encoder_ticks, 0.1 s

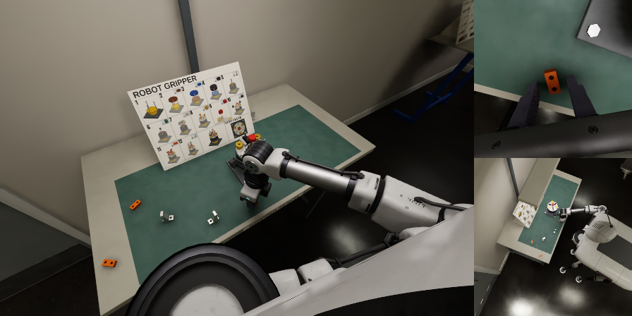R joints 102 94 -104 137 83 -78 -7, 503 -185 878, 0 0 -100, 67 -74 0, 38. Torso joints 683. Base. Head -21 51. Camera 241 -27 1469, 59 -22 -78, -36 -93 0
3213,3121,869,3612,2987,1164,1973,38,683,0,0,2048,1810,2628

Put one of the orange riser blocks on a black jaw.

3208,3110,848,3608,2964,1171,1978,38,683,0,0,2048,1811,2628
